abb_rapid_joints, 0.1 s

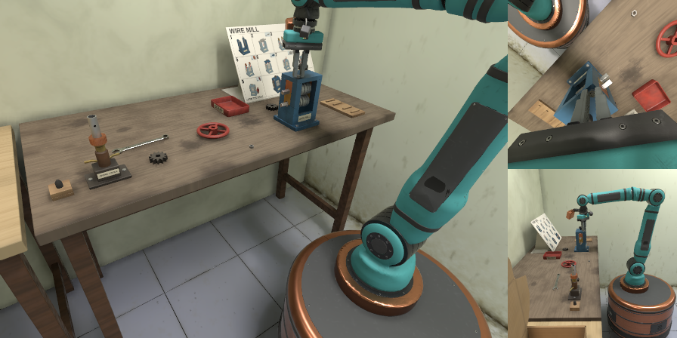R joints -28 -15 111 0 84 32, 452 206 992, 0 0 -100, 7 100 0, 12. Base. Camera -460 532 1257, 81 -18 -55, -18 -98 4
MoveAbsJ [-27.7,-14.9,110.6,0.2,84.3,31.7], vmax, fine, tool0;
g_MoveTo 11.8;
Set_base [0.0,0.0,0.0];

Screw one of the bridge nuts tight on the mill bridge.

MoveAbsJ [-27.8,-14.8,110.6,-0.1,84.5,68.9], vmax, fine, tool0;
g_MoveTo 0.0;
